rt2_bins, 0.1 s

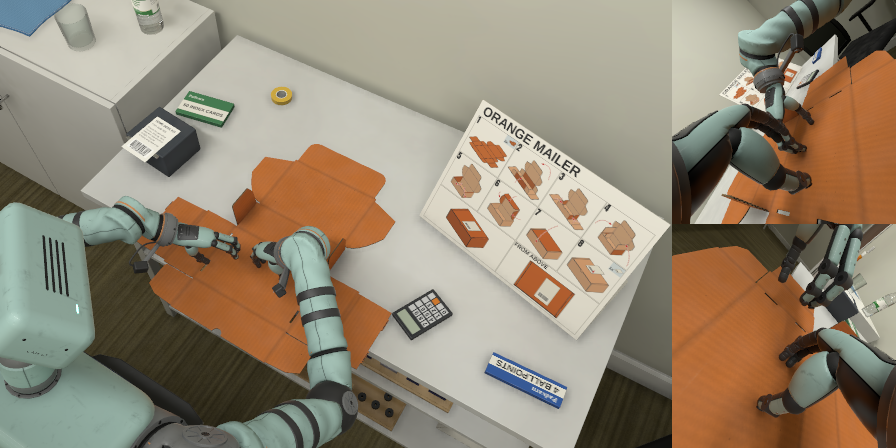R 525 -22 765, 0 0 -100, 16 99 0, 51, tips 13 7 104, 18 71 105, 3 71 105. L 474 63 821, 21 -30 -93, -52 77 -37, 53, tips 13 -6 104, 18 -72 105, 4 -72 105. Base. Camera 8 -496 1989, 47 29 -84, 52 -85 0

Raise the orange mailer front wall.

0 128 128 128 128 128 128 102 128 127 128 128 128 128 128 128 128 108 128 123 123 125 131 85 128 128 128 128 128 128 128 128 128 128 128 128
